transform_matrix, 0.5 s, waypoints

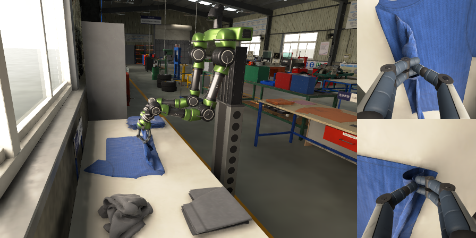R 502 -307 85, 0 0 -100, -97 -26 0, 0, tips 0 -6 141, 12 6 144, -12 5 144. L 587 181 161, 0 0 -100, 95 -31 1, 0, tips 0 -1 140, 12 -2 143, -12 -2 143. Base. Camera 812 1627 746, -29 -91 -28, -96 29 3
right matrix: 0.257 -0.966 0.001 0.502 -0.966 -0.257 -0.001 -0.307 0.002 0.000 -1.000 0.085; gripper: 0.000; thumb: 0.000 -0.006 0.141; index: 0.012 0.006 0.144; middle: -0.012 0.005 0.144
left matrix: 0.313 0.950 0.005 0.587 0.950 -0.313 -0.002 0.181 0.000 0.005 -1.000 0.161; gripper: 0.000; thumb: 0.000 -0.001 0.140; index: 0.012 -0.002 0.143; middle: -0.012 -0.002 0.143
base: 0.000 0.000 0.000

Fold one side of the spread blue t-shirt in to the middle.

right matrix: 0.258 -0.966 -0.002 0.459 -0.966 -0.258 -0.001 -0.303 0.000 0.002 -1.000 0.101; thumb: 0.000 0.014 0.129; index: 0.012 -0.011 0.135; middle: -0.012 -0.012 0.135
left matrix: 0.313 0.950 -0.002 0.491 0.950 -0.313 -0.001 0.186 -0.002 -0.001 -1.000 0.196; thumb: 0.000 -0.017 0.129; index: 0.012 0.014 0.134; middle: -0.012 0.014 0.134
